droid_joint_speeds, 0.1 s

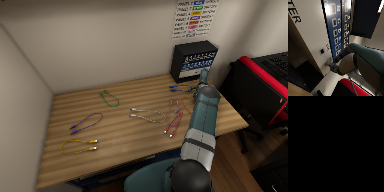R joints 40 81 61 -72 -12, 696 -516 900, 65 -70 -28, 33 -7 94, 1, tips 14 35 124, 16 57 126, 7 45 63. Torso joints 613. Base. Head -15 49. Camera 14 153 1562, 64 -17 -75, -26 -97 0

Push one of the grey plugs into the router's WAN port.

[0.00, -0.02, 0.03, 0.08, -0.01, 1.00, 0.000, 0.000, 0.000, 0.000, 0.000, 0.000, 0.000, 0.000, 0.000, 0.000, 0.000, 0.000, 0.00, 0.00, 0.00]
